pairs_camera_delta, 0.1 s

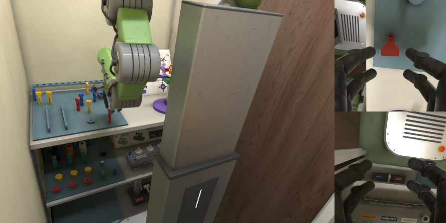R 71 247 1220, -3 94 33, -79 18 -59, 50, tips 18 -33 147, 18 33 147, -18 33 147, -18 -33 147. L -268 -18 1052, -7 85 52, -56 -47 69, 41, tips 18 29 146, 18 -29 147, -18 -29 146, -18 29 146. Base. Camera 1469, 13 -86 -49

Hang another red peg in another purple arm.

R: position x=+0 y=+0 z=+0 grip=+1 index index_x=+0 index_y=+0 index_z=+0 middle middle_x=+0 middle_y=+0 middle_z=+0 ring ring_x=+0 ring_y=-1 ring_z=+0 | L: position x=-1 y=+7 z=+3 rotation rx=+0.1 ry=+0.0 rz=+0.1 grip=+1 thumb thumb_x=+0 thumb_y=+1 thumb_z=+0 index index_x=+0 index_y=+0 index_z=+0 middle middle_x=+0 middle_y=+0 middle_z=+0 ring ring_x=+0 ring_y=+0 ring_z=+0 | base forward=+0 left=+0 turn_left=+0.0
